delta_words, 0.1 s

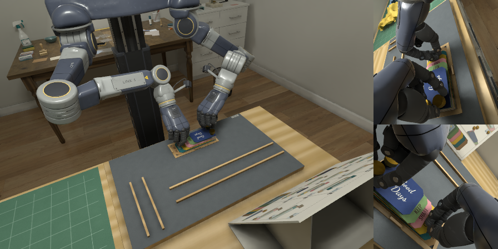R -58 526 578, -9 99 -5, 56 1 -83, 0, tips 14 41 124, 23 48 124, 6 49 125, -10 43 58, -21 41 52. L 44 505 639, 0 100 -1, 74 0 67, 2, tips 2 -34 125, 27 -57 126, 7 -45 69, -10 -41 62, -21 -41 55. Base. Camera 571, -4 61 79, 100 6 0

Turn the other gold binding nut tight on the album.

R left 2 down 6 tipleft 1t501506498i500499500m500498499r500500500l500500500 L down 1 near 1 tipaway 0 open 4t499503499i502496500m500500499r500500500l500500500 B500500500
